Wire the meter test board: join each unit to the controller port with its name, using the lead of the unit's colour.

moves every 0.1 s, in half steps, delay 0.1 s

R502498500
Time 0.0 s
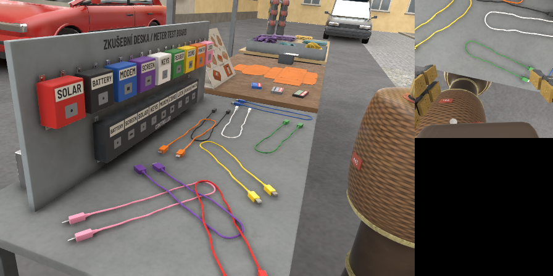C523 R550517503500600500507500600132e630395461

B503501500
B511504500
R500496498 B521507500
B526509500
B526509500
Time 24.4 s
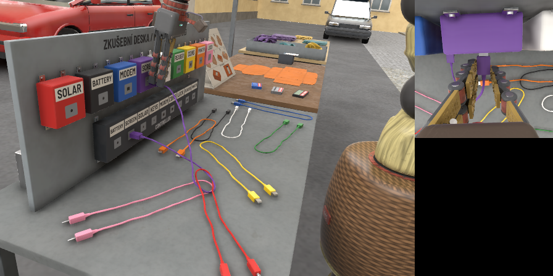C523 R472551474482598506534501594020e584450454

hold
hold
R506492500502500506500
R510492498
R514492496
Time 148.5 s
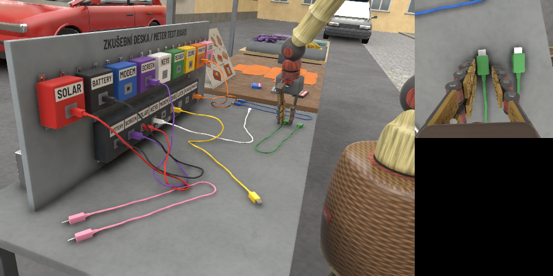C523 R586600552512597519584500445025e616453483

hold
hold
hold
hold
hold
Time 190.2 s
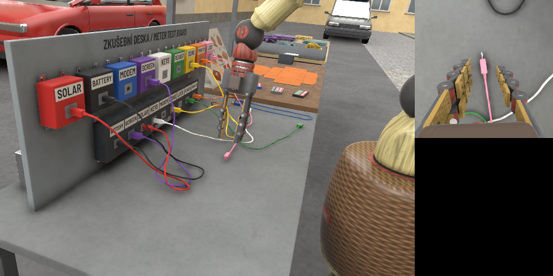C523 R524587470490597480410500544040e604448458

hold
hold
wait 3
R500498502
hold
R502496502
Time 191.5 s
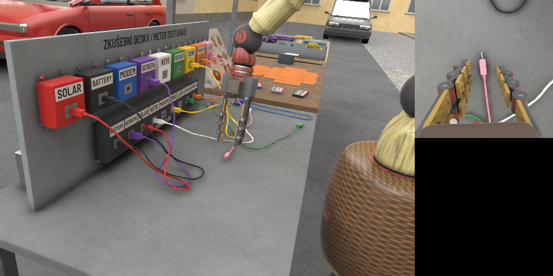C523 R524590471491598480409500542040e602450459

R506530506500494502500
R504530504
R502526502500498500500
R502522500
R502512500
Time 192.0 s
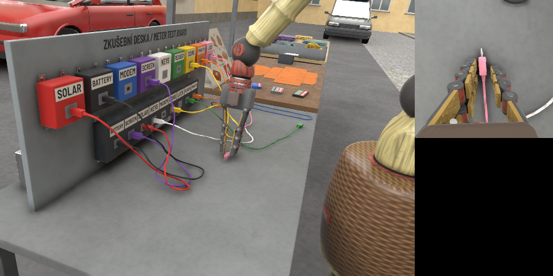C523 R525599472492597479408500538019e597454461

R502502498
hold
hold
R502500500500500500490
hold
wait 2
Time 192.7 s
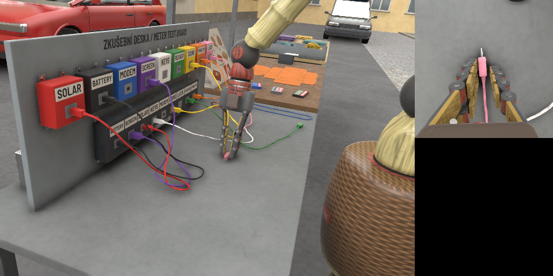C523 R525600472492598480408500538019e596454462

hold
hold
hold
hold
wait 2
R502478500
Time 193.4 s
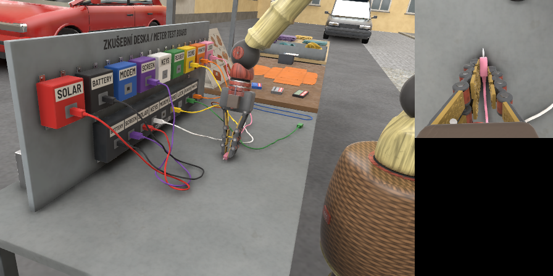C523 R525600472492598479408501538011e596455462

R504456502500506502500
R510436514500524502500
R518430528500542500500
R516428542500554500500
R513432550500562498500
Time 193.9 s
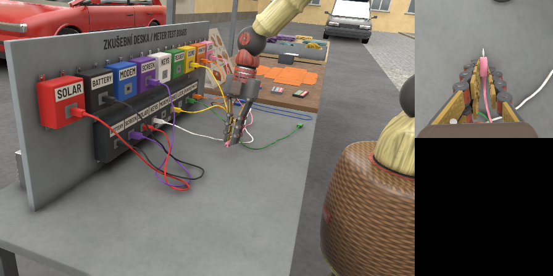C523 R527589475488597481415499553011e605449460

R505432558500566498500
R495430562500566498500
R485428568500566498500
R477428574502566500500
R471438580502566500500
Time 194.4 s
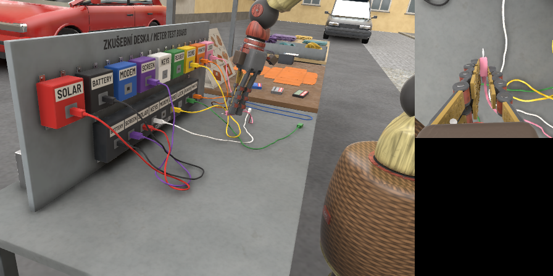C523 R527571490480597490460501592011e616442458

R465456586500566498500
R463490592500566498500
R461522592502562500500
R449544579502550500500
R433548563502534502500
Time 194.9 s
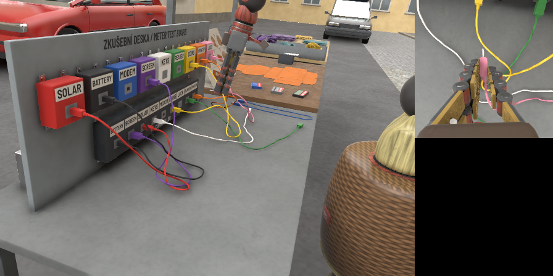C523 R517564514479598503519501598011e609443465

R415540549502518502500
R410530537
R436536521
R470548506
R492542498
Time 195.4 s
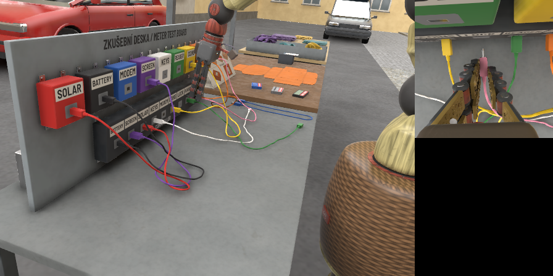C523 R497575527480598507535501594011e590455476

R502528496
R502512496
hold
hold
hold
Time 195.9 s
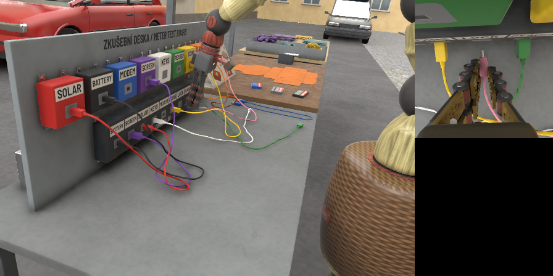C523 R496583527479598507534500594011e587458477

hold
hold
R502496496
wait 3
R500496500500500500494
R496496500500500500494
R492496502500500500494
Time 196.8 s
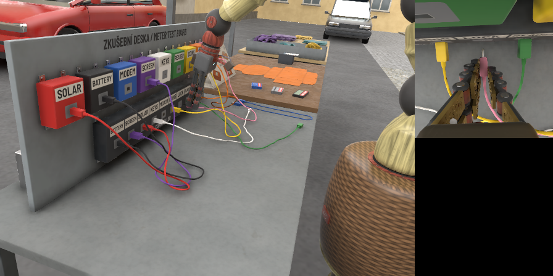C523 R496583527479598507534500594011e587458477

R492498502
R492498502
R492496502
R490494502
R492494502
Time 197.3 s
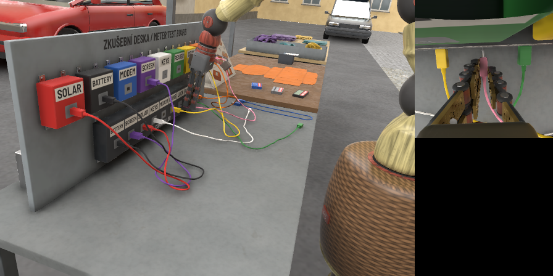C523 R493583528479598507534501594011e585459478

R492496502
R490496502
R488496504
R486496504
R486496504
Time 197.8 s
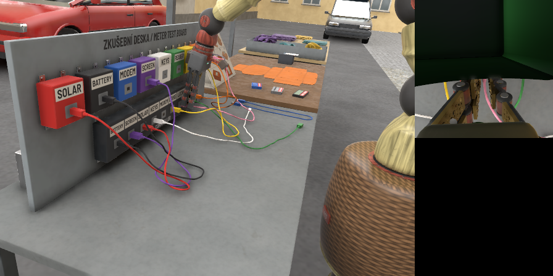C523 R491583529480598507534501594011e583461479

R484496506
R482496506
R482496506
R488496504
R494496502
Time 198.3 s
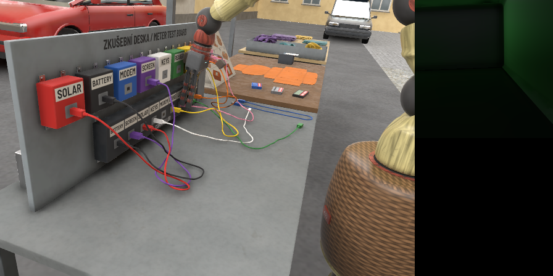C523 R490583529481598506534501594011e581462480

R498496500
R504496498
R506496496
hold
hold
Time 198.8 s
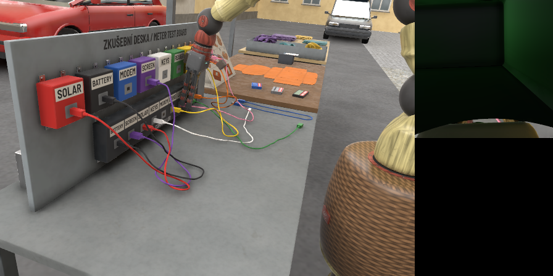C523 R490583529479598507534500594011e582461479

R506494496500500500529
hold
hold
hold
hold
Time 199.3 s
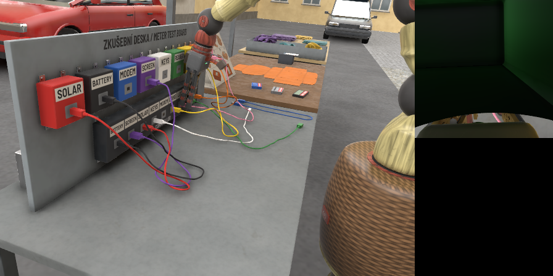C523 R490583529479598507534500594011e583460479

hold
hold
hold
hold
hold
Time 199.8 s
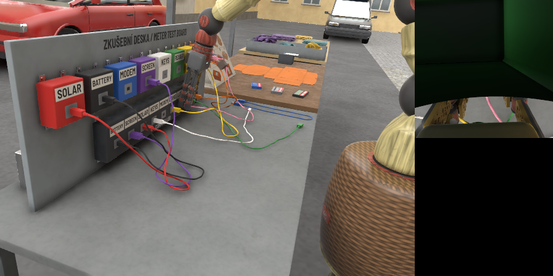C523 R491583529479598507534501594040e583460479

R506486496
R510468494
R514444488
R516424476500502500500
R522404466
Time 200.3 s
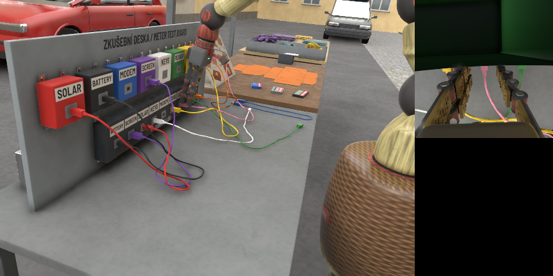C523 R492577528479598507534501594040e586457477

R534390462
R548386477500502500500
R564392503500504498500
R578412535500504498500
R583438567
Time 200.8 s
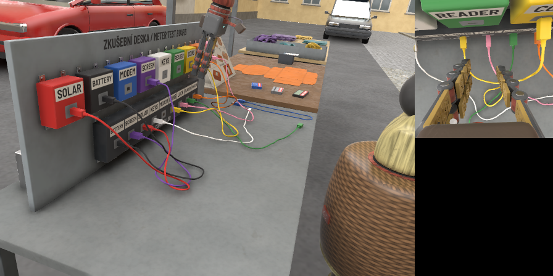C523 R503550522479597508537500593040e602445468

R585466589498504498500
R579488603
R575506607500504498500
R569518609
R565528609502504500500
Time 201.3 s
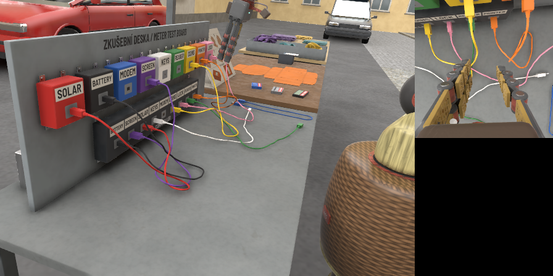C523 R524542545479597508539501592040e612442472

R561536611
R555544609
R551552607502502498500
R547558605502504498500
R545562602
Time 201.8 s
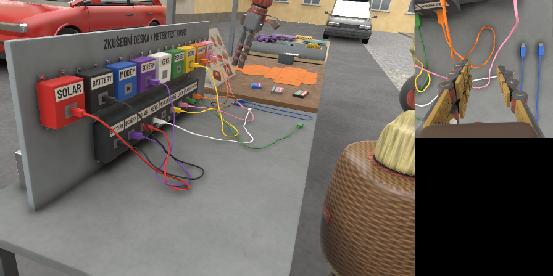C523 R539553574479598508541501591040e610449489

R541566602
R537572600504502500500
R531576592
R525578580502502500500
R519572564
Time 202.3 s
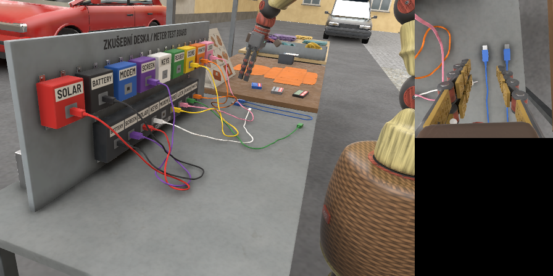C523 R549571601480598509543501590040e608463509

R513562546
R508548528504502502500
R504536514
R502520504
hold
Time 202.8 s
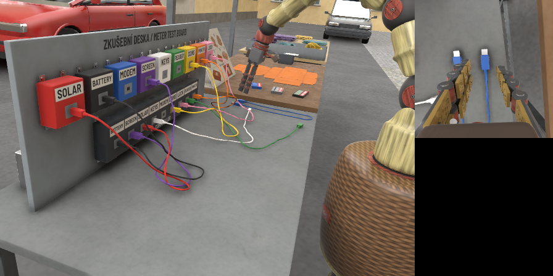C523 R552587613480597509544500590040e606474520

hold
hold
R502510498500500500483
R502524498
R502532500
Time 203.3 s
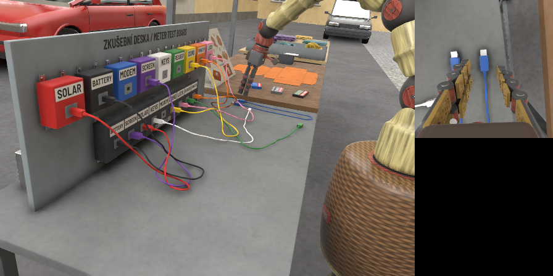C523 R552590613480597510544500590040e606475521

R500528500
R502528498
R502526496
R502518498
R502510498
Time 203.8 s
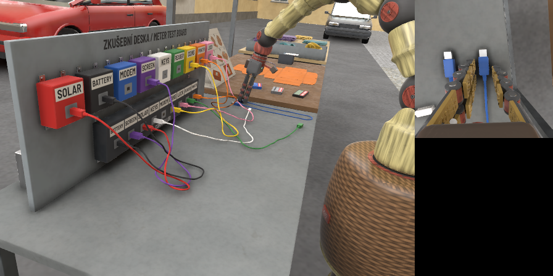C523 R552599614480597510544500590023e605479524

R502502498
hold
hold
R502500498500500500489
hold
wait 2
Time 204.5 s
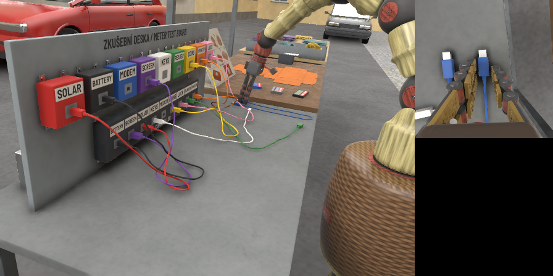C523 R552600614480597510544500590023e605480524

hold
hold
hold
hold
R502500498500500500496
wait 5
R502480496
R504458490
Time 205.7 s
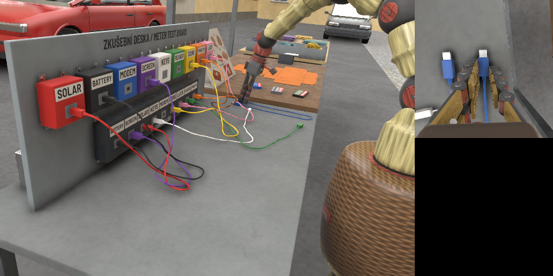C523 R552600614480597510544500590015e604480524

R504434472
R507426448500498500500
R507424426
R505428412
R499432404498498498500
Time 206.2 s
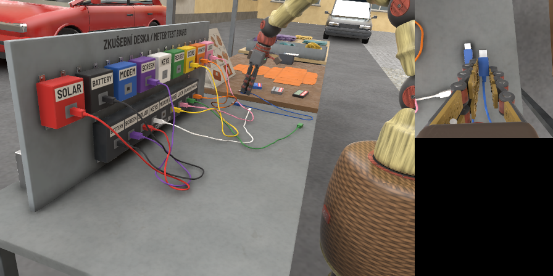C523 R553585604479597510543500590015e608468514

R495438400
R493442398498498500500
R489444396
R485448396498498500500
R479452396498496500500
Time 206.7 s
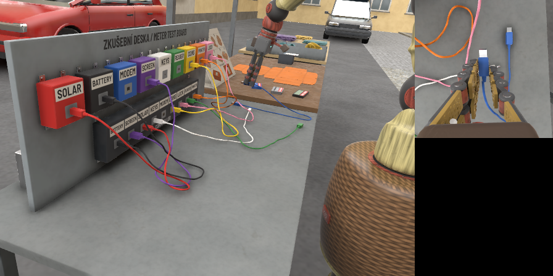C523 R551569578479597511542499591015e613451492

R473458394
R469462394498496500500
R465466394
R459472394
R453478395498498500500
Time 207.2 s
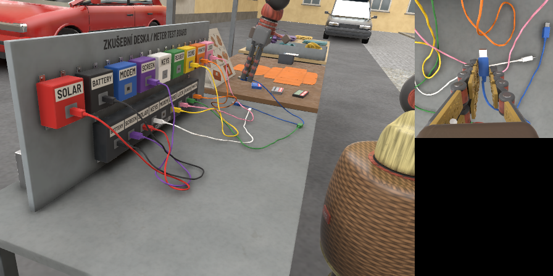C523 R543559550479597510540499592015e618443473

R447486397498496500500
R443494399
R437502401498496500500
R433510407
R429520413498498502500
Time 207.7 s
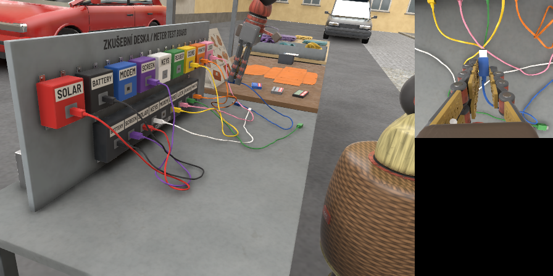C523 R529557523480597509538499593015e617440463

R427530419498498502500
R423540425498496502500
R421548435
R421556443498498502500
R420560455
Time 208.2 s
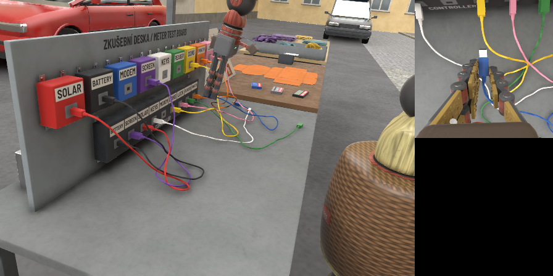C523 R508567503480598508535499593015e604445461

R422560467
R430550483
R442536495500498502500
R458518504
R472508508
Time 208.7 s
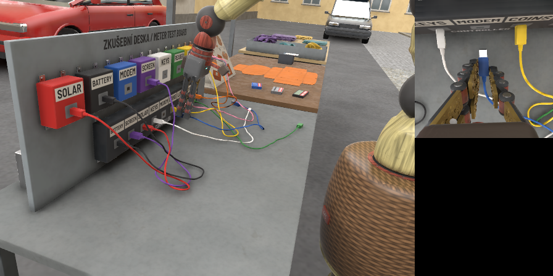C523 R489581496480598508535500594015e586455463

R488500506
hold
hold
hold
hold
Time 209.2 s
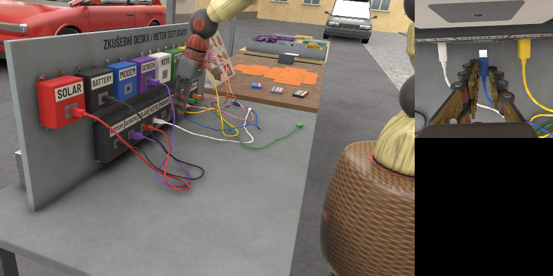C523 R485582497479597508534500594015e583457464

hold
R500498500
hold
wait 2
R500496502500500500490
R496498502500502502500
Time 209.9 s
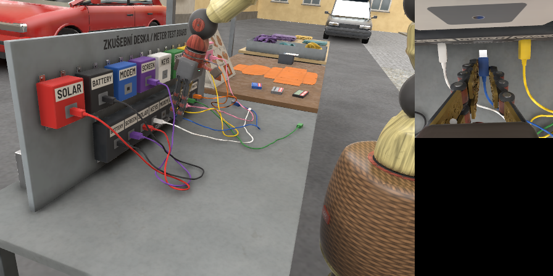C523 R485583497479597508534500594015e583457464

R492498502
R492498502500502500500
R492496504
R492496504
R492494504
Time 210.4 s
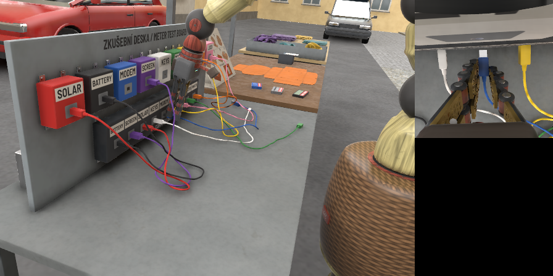C523 R482583498479597508536500593015e581458465

R492496502
R492496504
R490496504
R488496506
R486496506
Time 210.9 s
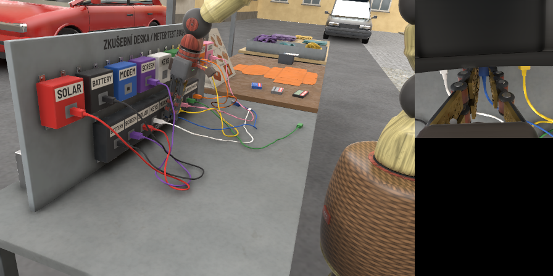C523 R481583498479598508536500593015e579459465

R484496506
R482498508
R480498508
R482498508
hold
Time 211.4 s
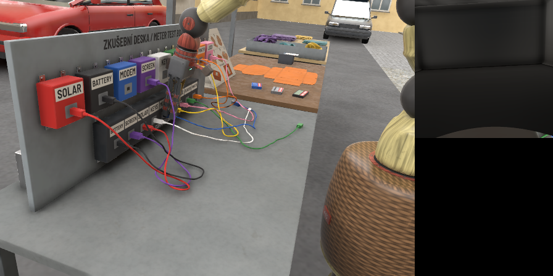C523 R479583499480598507535500594015e577461466

R490498504
R494498504
R498498502
R502496500
R504496500
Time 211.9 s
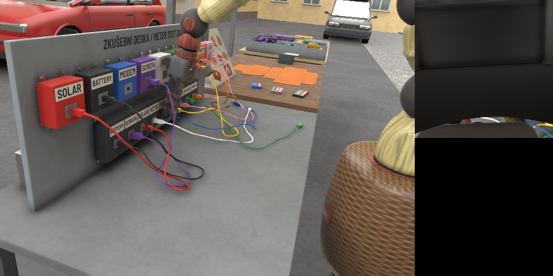C523 R479583499479598508535500593015e578460466

hold
hold
R504496500500500502525
hold
hold
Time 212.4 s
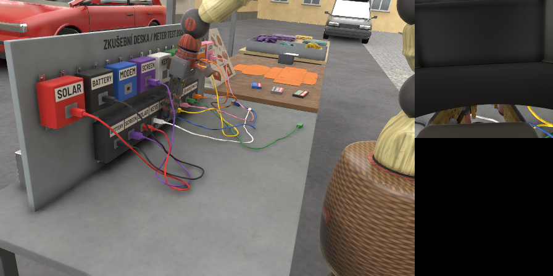C523 R479583499478597508535501594015e579459465

hold
hold
hold
hold
hold
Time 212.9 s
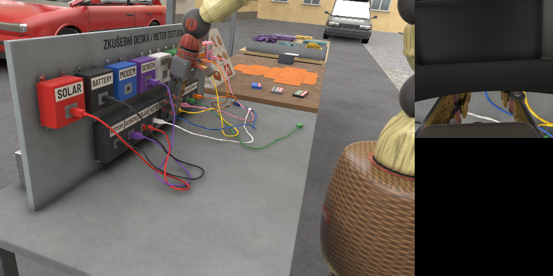C523 R480583499478597508535501594039e579459465

R502492498
R508476498
R518456498
R538440502500502500500
R560434511500504500500
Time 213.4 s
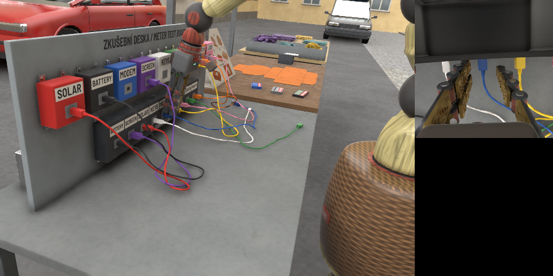C523 R482577499478597508536501593040e582457465

R582434523500506500500
R598436535500508498500
R604442545500510498500
R605448551500512498500
R605458559500512498500
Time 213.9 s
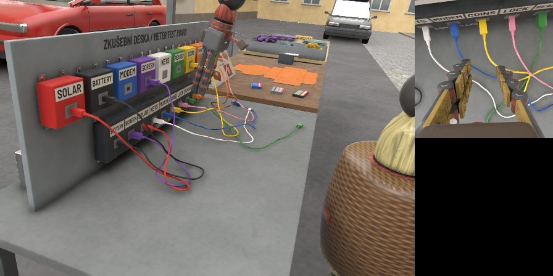C523 R505561507478597509542501591040e602445462

R605466567500512498500
R601476575500514496500
R595484583500514496500
R587494591500514498500
R581504599500514498500
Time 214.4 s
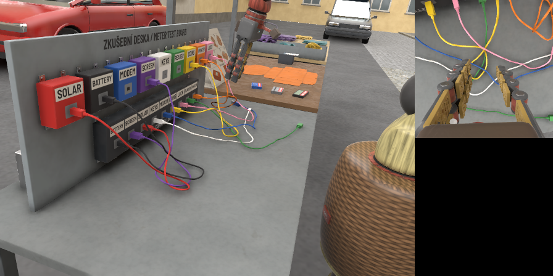C523 R532554526480597511552501585040e619440461

R569514607502514498500
R557524611502514498500
R545534612502514498500
R533538616502514498500
R521546616502512498500
